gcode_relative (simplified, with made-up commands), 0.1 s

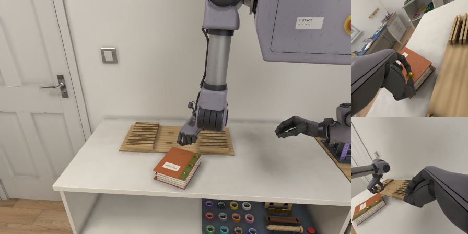R 212 -17 194, -19 83 -53, 92 34 20, 4, tips 15 37 125, 21 57 125, 5 57 125, -12 57 122, -30 58 110. L 204 358 83, 0 0 -100, 87 -49 0, 7, tips 16 -30 108, 22 -59 109, 5 -45 63, -12 -43 56, -28 -40 51. Base. Camera -668 168 690, 85 24 -46, 26 -97 -2

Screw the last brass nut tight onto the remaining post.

T2 G91 G1 X0.0 Y0.0 Z0.0 A0.0 B0.0 C0.0 S0.0
M100 (base) -28.1 -5.0 0.0
